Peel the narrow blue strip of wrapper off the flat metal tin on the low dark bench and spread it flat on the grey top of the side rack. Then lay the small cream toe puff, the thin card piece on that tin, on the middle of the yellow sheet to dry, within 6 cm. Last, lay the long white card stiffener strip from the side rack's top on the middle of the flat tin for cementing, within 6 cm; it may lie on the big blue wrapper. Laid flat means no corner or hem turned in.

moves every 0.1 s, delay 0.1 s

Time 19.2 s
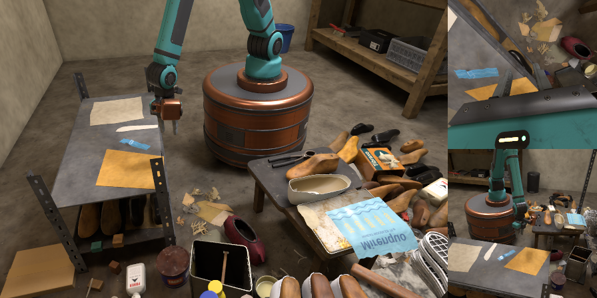C537 R446655485500600501597501474043

R572500474499491499500
R571500471500491499503
R570500468500491499500
R569500465500490499503
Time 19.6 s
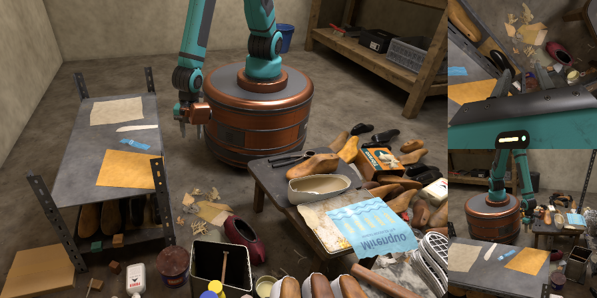C537 R471656476499600500599501485049

R568500463500490499500
R567500461499490499504
R566500459499490499500
R565500458499490499503
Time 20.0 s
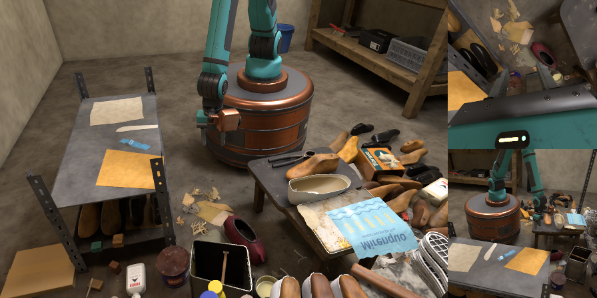C537 R492656464500600500600500496056

R564500456500490500500
R564501455500491500503
R563501454500491500500
R562501453499491499500
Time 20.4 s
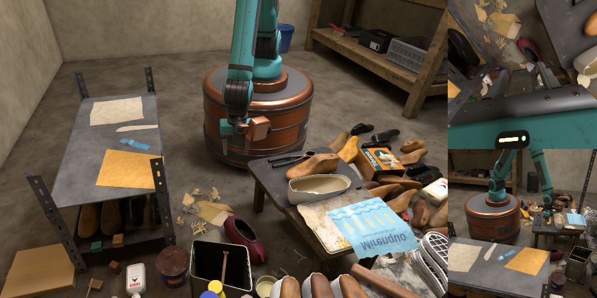C537 R509656452499600501600501505062

R562503453499491499500
R562505453499491499500
R561508453499491499500
R561511454500492499500
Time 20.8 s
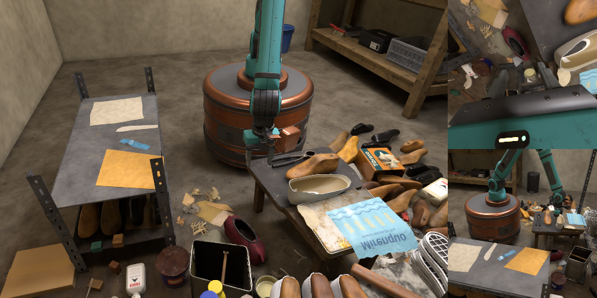C537 R531658436499600500599501516062

R560516455500493499500
R560520456500493500500
R558527458499493500500
R555533461499494500500
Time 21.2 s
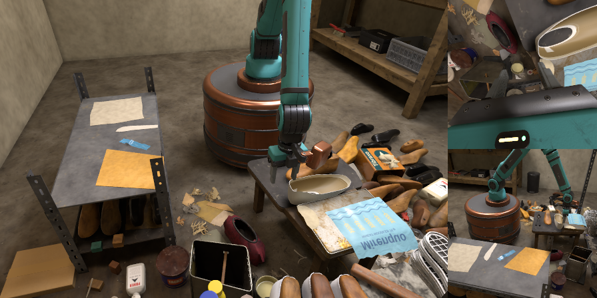C537 R549663422500600501597500524062

R549540466
R541544472
R531543479
R523539486
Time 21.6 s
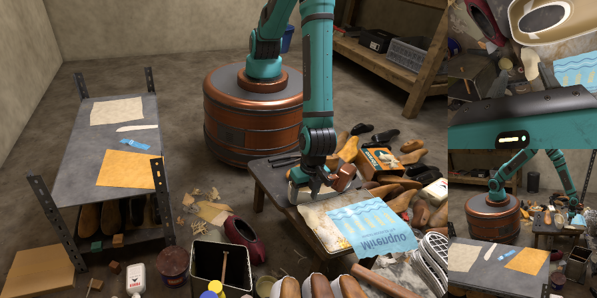C537 R564675411499600500596501528062

R515530492
R509521495
hold
hold
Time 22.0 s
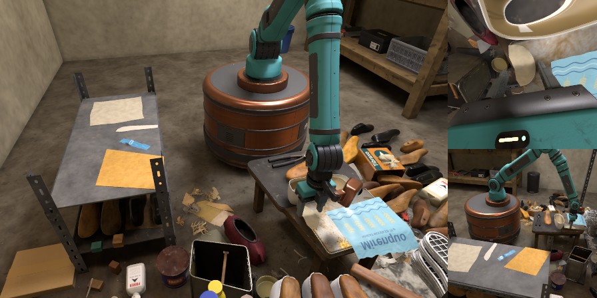C537 R569684408499600500596500528062

R501501500
hold
hold
hold
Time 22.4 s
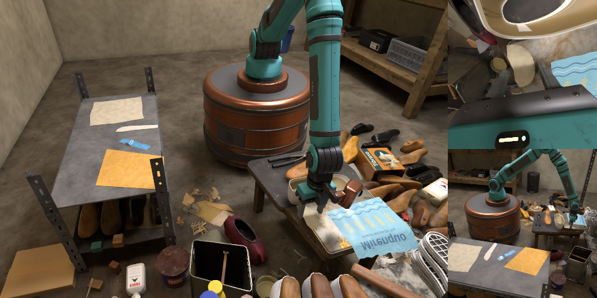C537 R569686408500600500596500528062

R501501501
R501503501500501500500
R501505501
R501505501500502500500
R501504501
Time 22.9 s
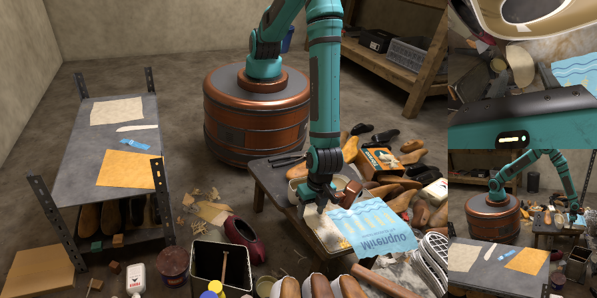C537 R570687408500600500596500527062

hold
R500501501
hold
R500499500500500500497
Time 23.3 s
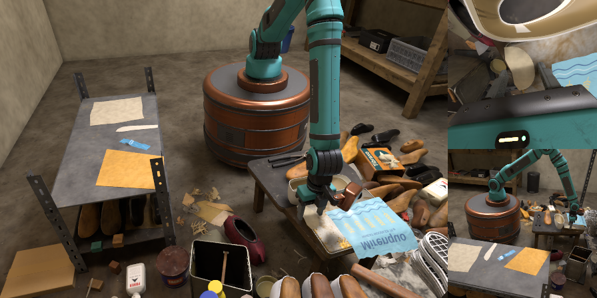C537 R570688408500600500597500526062

hold
hold
R500499500500500500497
hold
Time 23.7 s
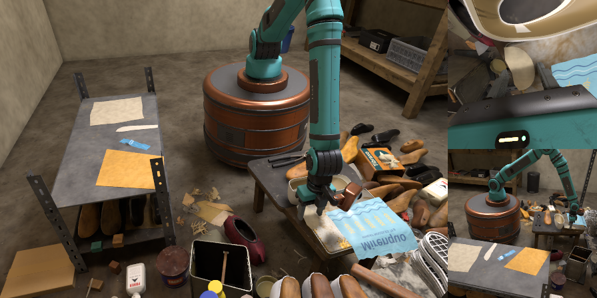C537 R570689408500600500597500526059

R500499500500500500497
hold
R500499501500500500497
hold
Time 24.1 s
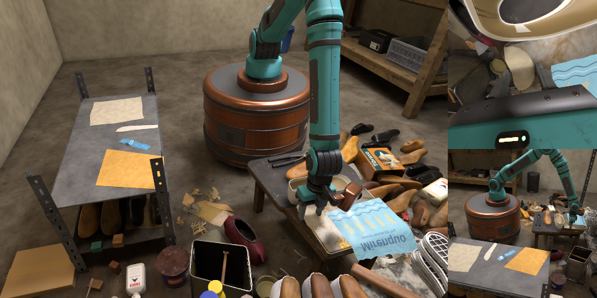C537 R570689408500600500597500526053

R500499501500500500497
hold
hold
R500499500500500500496
